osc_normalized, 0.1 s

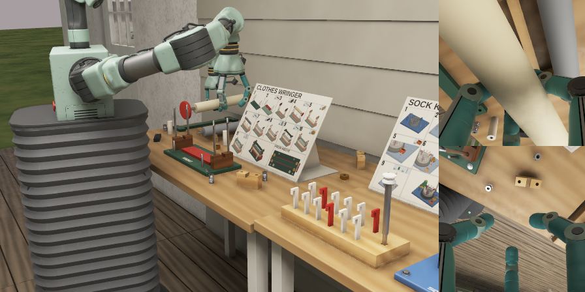R 449 -248 277, 0 0 -100, 26 -97 0, 50, tips 0 -33 146, 29 16 147, -29 17 147. L 592 409 122, 0 1 -100, 35 -94 0, 11, tips 0 30 145, 5 -3 144, -4 -3 145. Base. Camera 6 -1634 566, 27 92 -28, 96 -29 -3

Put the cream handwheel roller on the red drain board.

[0.000, 0.000, 0.000, 0.000, 0.000, 0.000, 0.29, 0.000, 0.000, 0.000, 0.000, 0.000, 0.000, 0.000, 0.000, 0.000, -0.026, -0.087, 0.115, -0.003, -0.005, 0.107, 0.55, 0.000, 0.000, 0.000, 0.000, 0.000, 0.000, 0.000, 0.000, 0.000, 0.000, 0.000, 0.000]
